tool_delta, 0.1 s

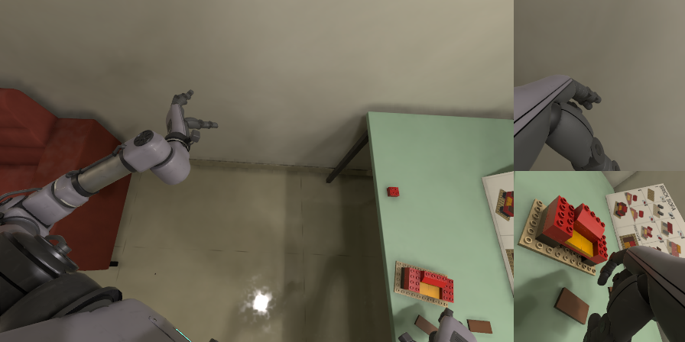R 504 779 -177, 30 93 -21, 71 -7 70, 25, tips 15 19 108, 23 74 109, 5 43 74, -11 40 66, -27 38 60. L -163 585 419, 51 56 66, 65 25 -72, 96, tips 15 12 123, 26 -106 124, 5 -106 125, -16 -106 122, -40 -102 103. Base. Camera 832, 0 93 36, 100 0 0

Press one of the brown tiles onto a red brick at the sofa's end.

R503501505500500500499t500500500i500500500m500500500r500500500l500500500 L500500500t500500500i500500500m500500500l500500500 B500500500
